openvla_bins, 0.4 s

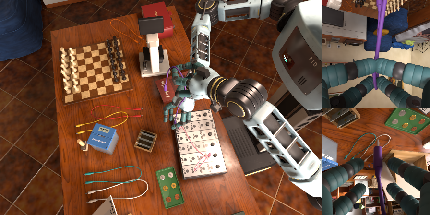R 46 58 926, -41 79 46, 68 60 -42, 27, tips 19 -22 131, 19 21 131, -19 21 131, -19 -22 131. L 51 -93 657, -59 -34 73, -72 63 -29, 0, tips 19 4 110, 19 -6 110, -19 -7 129, -19 6 129. Base. Camera 1874, -2 -44 -90

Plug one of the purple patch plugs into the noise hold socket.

130 127 128 128 128 128 64 128 128 128 128 128 128 128 128 128 128 128 128 128 128 128 128 128 128 0 128 128 128 128 128 128 128 128 128 128 128 128 128 128 128
